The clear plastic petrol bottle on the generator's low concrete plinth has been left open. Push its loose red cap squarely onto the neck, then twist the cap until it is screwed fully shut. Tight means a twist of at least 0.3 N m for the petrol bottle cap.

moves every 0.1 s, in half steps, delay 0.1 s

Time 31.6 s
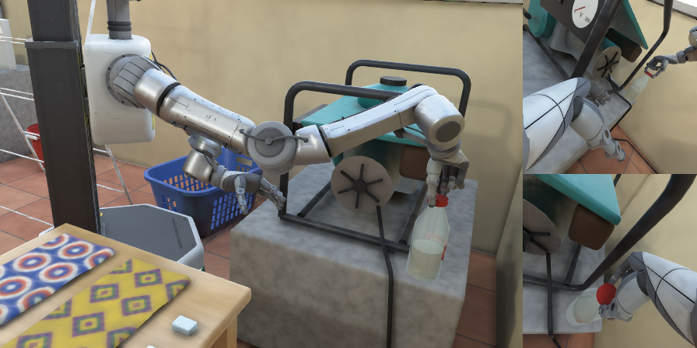C522 R608602481500600500574500568025t514521635i516578636m507547580r489544571e509574477 L506628516547537420414500449099t509507634i525391636m506392635r489391631e453622629

R498514501500502500500t501511497i502487497m500500499r500500499
R498518501500516500500t502527493i504475492m500500497r500500497
R497516499500532500500t504539487i506466486m500500496
R496514500498554501500t504537488i505467487r500500497
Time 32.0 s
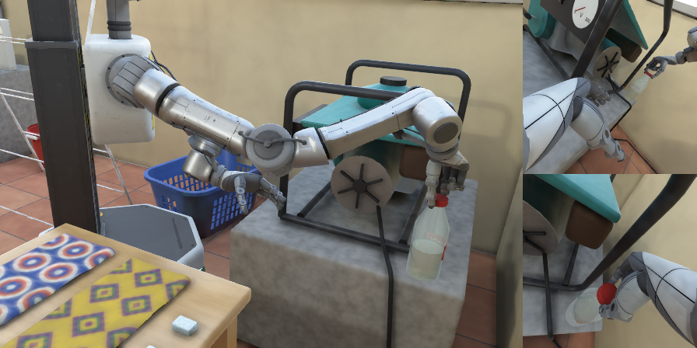C522 R608603482501600500578500562023t514521634i517575635m507547578r489544569e509575477 L506628516547537420414500449099t509507634i525391636m506391635r489391631e453622629

R497514499498570501500t504539487i506465486m500500497r500500497
R498514501500578500500t503538488i505464486m500500497r500500497
R497514504501578502500t504538487m500500497r500500497
R497514504501578502500t504537487m500500497r500501497
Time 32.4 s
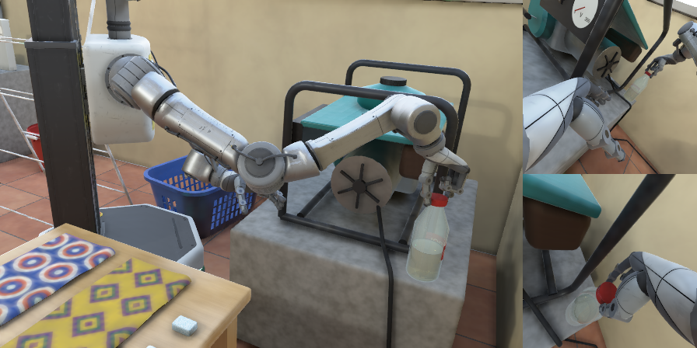C522 R608603481501600500598499518022t514522634i521575635m507547574r489544566e504586476 L506628516547537420414500449099t509507634i525391636m506391635r489391631e453622629

R497514504498578501500t504537487i502464485m500500497r500501497
R497514504498564501500t503537487m500500497r500501497
R497510504498546501500t503537488m500501497r500501498
R496490502499514503500t503538488
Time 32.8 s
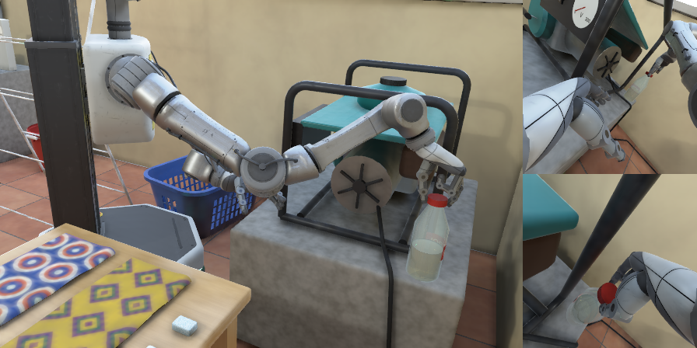C522 R608603481501600500596499471023t514522633i516575635m507547570r489545562e505591482 L506628516547537420414500449099t509507634i525391636m506391635r489391631e453622629

R496468505498480501500t503538488m500501498r500502499
R488452504500444500500t502538487m500501499
R476442506502418499500t502539487 L500496500
R462446506502402499500t502539487 L516500496
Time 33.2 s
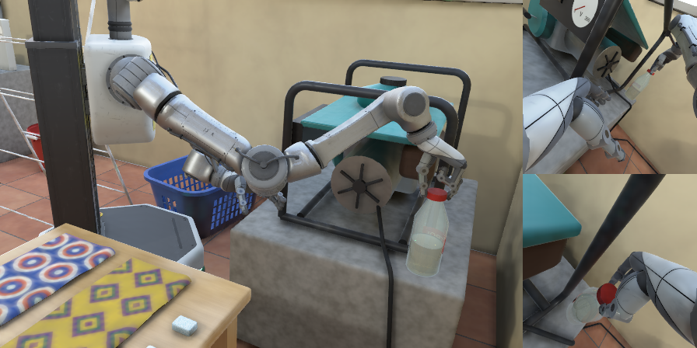C522 R607598482499600499600501492024t514521634i516575635m507549568r489547560e505588480 L507628516547537420414500449099t509507634i525391636m506391635r489391631e453622629

R453458508502394499500t501539487 L536506491e529474490
R441468512502392499500t501539487 L562510484e545456484
R429478516502392499500t500539487i506464485 L579512480e541456475
R418484519503392501500t500539487 L587512478e543450469
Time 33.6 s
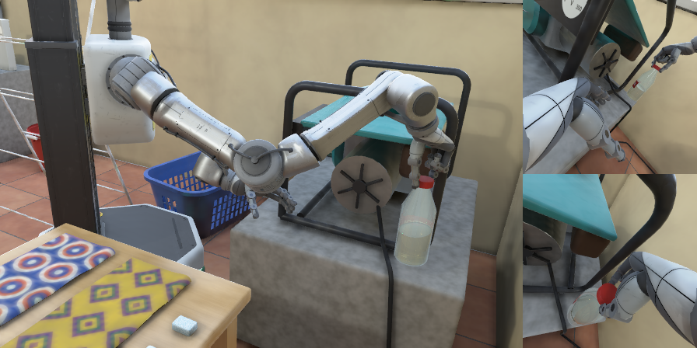C522 R597592484500600499579500561024t514521634i516575635m507549568r489547560e503582470 L516630513547537420414500449099t509507634i525391636m506391635r489391631e457617627

R409488524501392502500t499538487e487460462 L588510480e544444464
R405492528501390502500t499538487i501465486e481440445 L582506481e535452462
R402492528501392502500t499538487e481424445 L571500482e517470462
R403494529502396504500t499538487e486426460 L555498485e507484465
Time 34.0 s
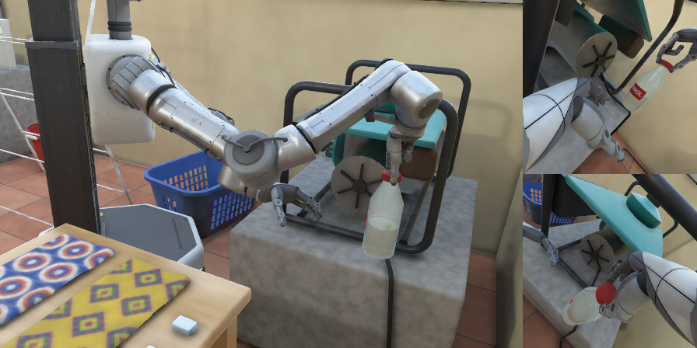C522 R576591490502600498504502600024t514522634i521575635m507549568r489547560e498571458 L536632508547537420414500449099t509507634i525391636m506391635r489391631e466606619

R407496534502402504500t499538487e490434471 L544498489e502488470
R410504539502414504500t499538487e491446478 L530498494e501492475
R412508543502426504500t499538487e490454480 L520496494e500494482
R420512541502440504500t499538487e490464485 L508496498
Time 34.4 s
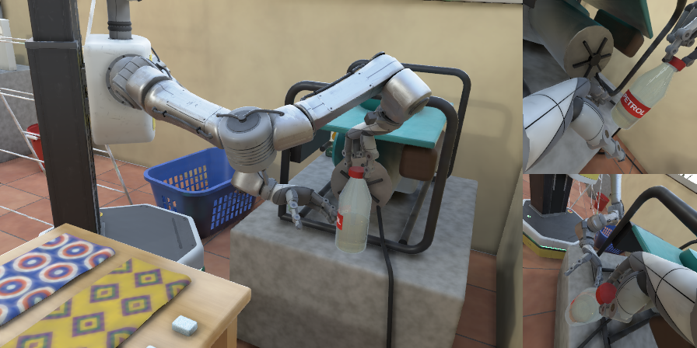C522 R558593497502600499445502583024t514522634i520575635m507549568r489547560e495559452 L543632506547537420414500449099t509507634i525391636m506391635r489391631e467604614

R431512537502452504500t499538487e492466488 L503498501
R444510535502466504500t499538487e497474495
R454510533501476502500t498538487e499490498
R466508526t498538487e500502500
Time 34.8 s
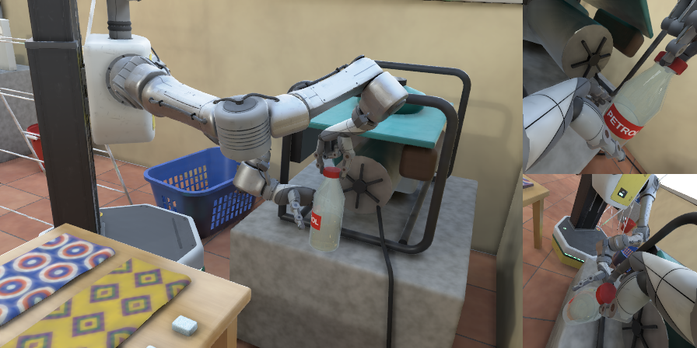C522 R547596503501600500426501567024t514522634i520575635m507549568r489547560e493554450 L544632506547537420414500449099t509507634i525391636m506391635r489391631e467604614

R476510519501496502500t498538487e496508497
R488514511t498538487e500506500
R496518505t498538487
R498516501t498538487
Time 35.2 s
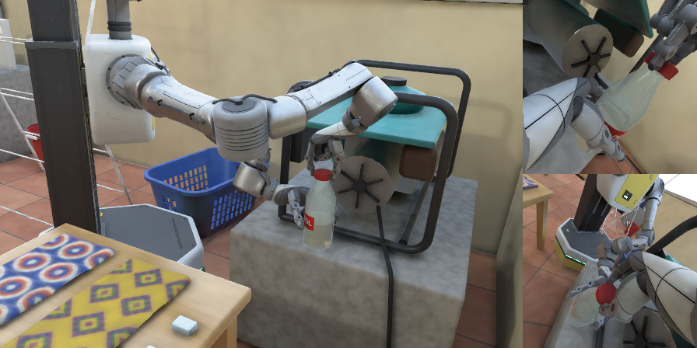C522 R543600507500600500423500564024t514522634i520575635m507549568r489547560e492555449 L544632506547537420414500449099t509507634i525391636m506391635r489391631e467604614

R497514499t498538487
R498506501t498538487
R498500501t498538487
Rt497538487
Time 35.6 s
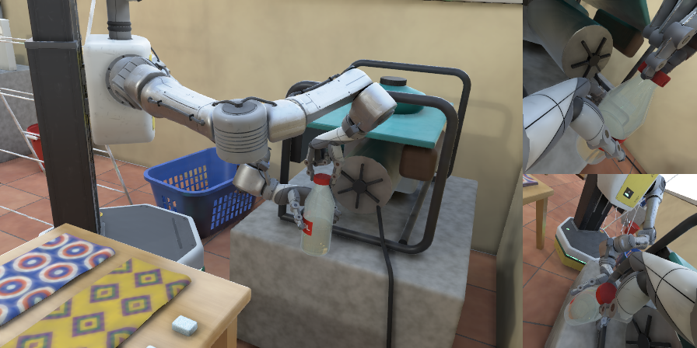C522 R543603507500600500423500564024t514522634i520575635m507549568r489547560e492556449 L544632506547537420414500449099t509507634i525391636m506391635r489391631e467604614

Rt497538487
Rt497538487 Lt500499500i500501500m500502500r500502500
Rt497538487 L496498497t501495500i500505500m500505500r500505500
Rt497538487 L495498494m500505500r500505500
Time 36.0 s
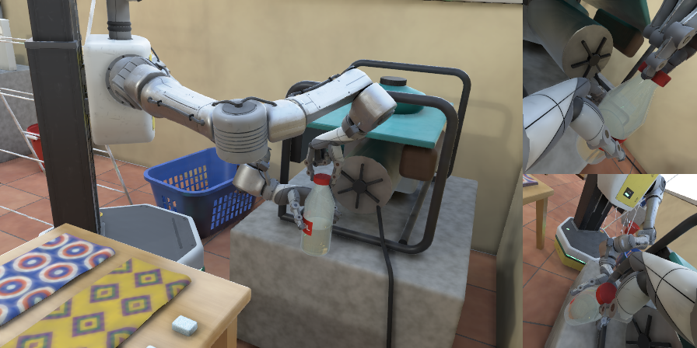C522 R543603506500600500423500564024t514522634i520575635m507549568r489547560e492556449 L544632506547537420414500449097t509506634i525392636m506393635r489392631e467604614

Rt497538487 L495498494t501496500i500504500m500505500r500505500
Rt497538487 Lt501496500i500504500m500505500r500505500
Rt497538487 Lt501496500i500504500m500505500r500505500
R499500503499502498500t497538487 L498496501t501496500i500504500m500505500r500505500
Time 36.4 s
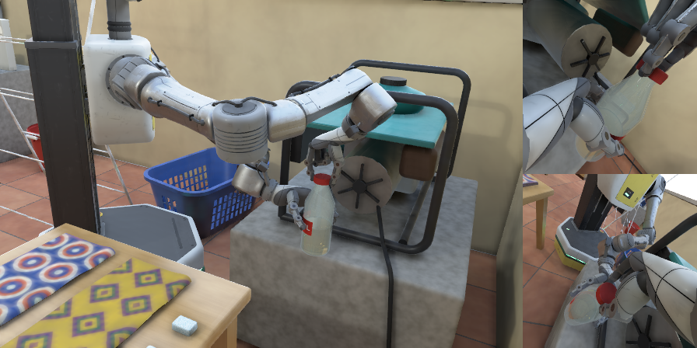C522 R543603506500600500423500564024t514522634i520575635m507549568r489547560e492556449 L543632505547537420414500449084t510499634i525399636m506400635r489399631e466604613

R499500503499518498500t497538487 Lt501496500i500504500m500505500r500505500
R498500501500540500500t496538487 Lt501496500i500504500m500505500r500505500
R497500499500566500500t496538487 Lt501496500i500504500m500505500r500505500
R498500501500586500500t496538487 Lt500501500i500504500m500505500r500501500
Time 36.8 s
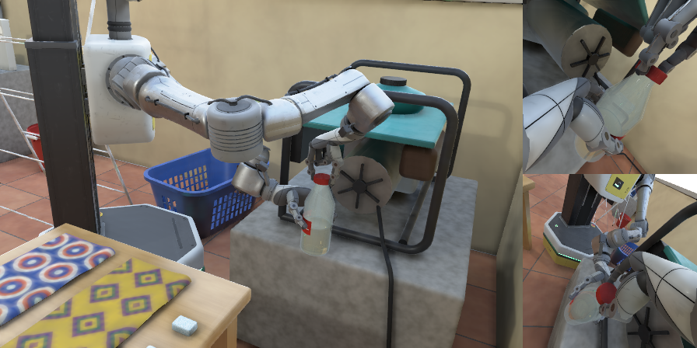C522 R543603507500600500442500582024t514522634i520575635m507549568r489547560e487553444 L543632505547537420414500449074t511496634i525404636m506406635r489405631e466604613

R498500501501598497500t496538487 Li500504500m500499500
R498500501501600497500t496538487 Li500504500m500499500r500499500
R498500501502600499500t496538487e427422463 Li500504500
R498502501502598499500t496538487 Li500504500
